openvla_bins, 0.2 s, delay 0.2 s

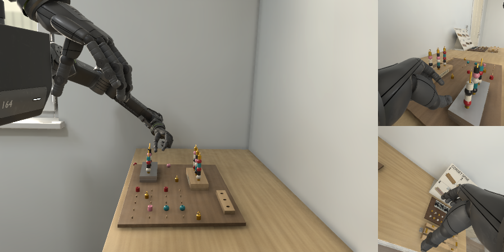R -138 -49 416, -4 98 20, 100 5 -8, 81, tips 13 -10 103, 18 89 104, 3 90 105, -11 90 102, -24 88 86. L -118 93 1192, -18 80 -57, -84 18 51, 14, tips 12 -21 105, 13 -58 105, 6 -37 62, -8 -34 55, -18 -32 50. Base. Camera 416, 3 -98 -20

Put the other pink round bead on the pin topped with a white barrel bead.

128 128 128 128 128 128 255 128 128 128 128 128 128 128 128 128 128 128 128 128 128 128 133 130 128 150 144 121 44 128 128 128 128 128 128 128 128 128 128 128 128 128 128 128 128 128 128
